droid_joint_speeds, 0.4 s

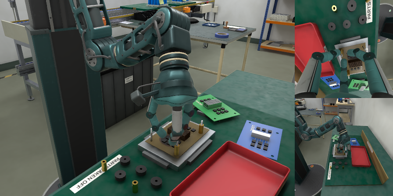R joints -15 13 109 -26 -91 -146, 483 57 97, 0 0 -100, -89 46 0, 22, tips 0 -19 152, 17 10 152, -17 10 152. Torso joints 705. Base. Camera 842 -242 428, -75 49 -46, 54 84 0

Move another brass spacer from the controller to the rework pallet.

[-0.07, 0.06, -0.10, -0.04, 0.01, 0.07, 0.85, 0.000, 0.000, 0.000, 0.000, 0.000, 0.000, 0.000, 0.000, 0.000, 0.000, 0.000, 0.000, 0.000]
